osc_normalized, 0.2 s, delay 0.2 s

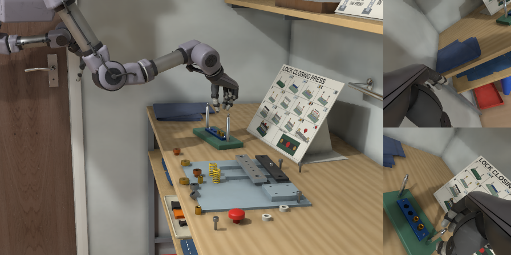R 605 -269 152, 3 3 -100, 94 35 4, 25, tips 15 27 125, 22 67 125, 5 66 125, -11 40 66, -27 38 60. L 320 340 175, 0 0 -100, -100 0 0, 96, tips 15 12 123, 26 -105 124, 5 -106 125, -16 -106 122, -40 -102 103. Base. Camera -332 -1855 589, 44 86 -27, 89 -46 1

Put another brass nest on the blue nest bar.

[-0.179, -0.213, -0.048, -0.004, -0.003, 0.046, 0.48, 0.000, 0.000, 0.000, 0.000, 0.000, 0.000, 0.000, 0.000, 0.000, 0.000, 0.000, 0.000, 0.000, 0.000, 0.000, 0.000, 0.000, 0.000, 0.000, 0.000, 0.000, -1.00, 0.000, 0.000, 0.000, 0.000, 0.000, 0.000, 0.000, 0.000, 0.000, 0.000, 0.000, 0.000, 0.000, 0.000, 0.000, 0.000, 0.000, 0.000]
